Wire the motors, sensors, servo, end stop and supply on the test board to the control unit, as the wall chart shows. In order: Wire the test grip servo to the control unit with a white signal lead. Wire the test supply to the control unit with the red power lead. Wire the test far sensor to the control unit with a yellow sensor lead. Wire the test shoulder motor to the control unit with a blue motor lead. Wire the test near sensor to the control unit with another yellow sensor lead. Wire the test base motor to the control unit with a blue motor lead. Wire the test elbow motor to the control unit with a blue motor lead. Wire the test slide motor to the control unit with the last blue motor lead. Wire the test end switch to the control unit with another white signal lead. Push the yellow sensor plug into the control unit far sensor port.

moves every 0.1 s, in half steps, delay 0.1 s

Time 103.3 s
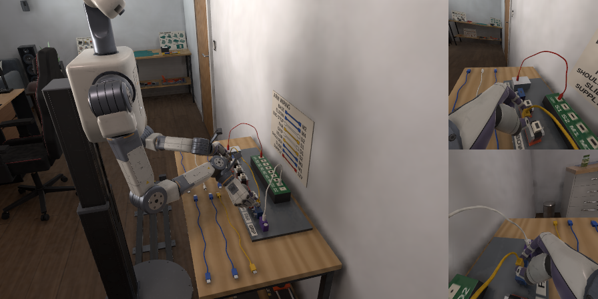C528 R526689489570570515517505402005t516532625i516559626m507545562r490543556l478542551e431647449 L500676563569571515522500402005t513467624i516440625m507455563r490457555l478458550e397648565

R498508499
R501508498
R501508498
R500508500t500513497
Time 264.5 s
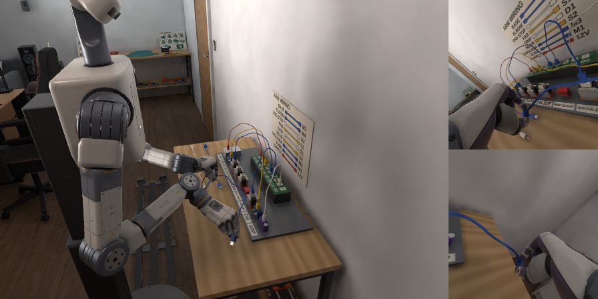C528 R501677434530594484576466445005t515532625i516559626m507545563r490543556l478542551e416645389 L483677522523593528452536420003t510466624i516439626m507455563r490457556l478458551e392644538

R523496513527522481500t501514496e518504510 L520496504481476473500
R523498513528522484500e507504517 L522496503481476473500
R523496513528522484500e512504516 L522496503481476473500
R524496512529524482500e520504508 L522496503481476473500
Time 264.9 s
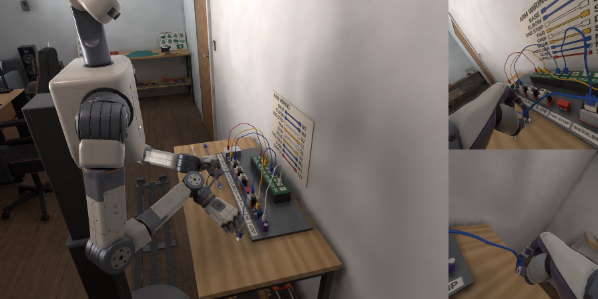C528 R506676437540592497562470428005t514532625i516559626m507545563r490543556l478542551e419646391 L488676522536591521473531409003t509465623i516439625m507455563r490457556l478458551e392645534

R521496513527522481500e517504512 L522498503481476473500
R523496513526522483500e509504519 L522498503482476471500
R522496515528522484500e513504519 L520496502482476471500
R522498515528522484500e522502511 L520496502481478473500
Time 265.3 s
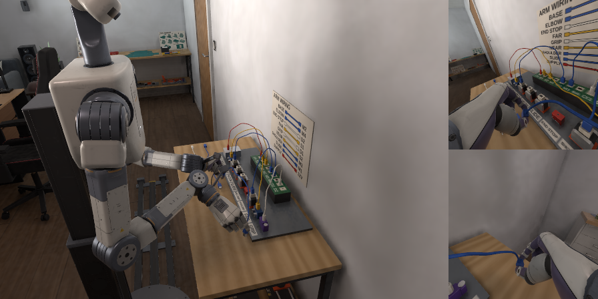C528 R512675440551586506547479414005t514532625i516559626m507545563r490543556l478542551e422647394 L493675523550585516494522403003t509465623i516439625m507455563r490457556l478458551e393646529

R522498515527522481500e519502514 L522498503481478473500e520502498
R523498513526522483500 L522498503481476473500e524502505
R521498513526522485500 L520498502482478476500
R519498512523518486500 L516498501484480478500
